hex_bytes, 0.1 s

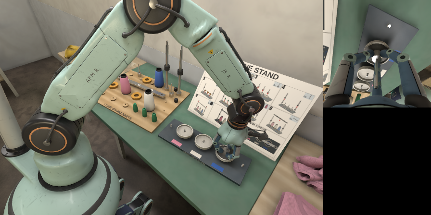R 231 567 394, 0 100 1, -73 1 -69, 17, tips 0 -17 147, 14 9 146, -14 8 146. Base. Camera 1397, -1 66 75, 100 1 0

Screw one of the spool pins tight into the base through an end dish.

7FC7FF806803803A86FB5800800800800800800800800800800800800
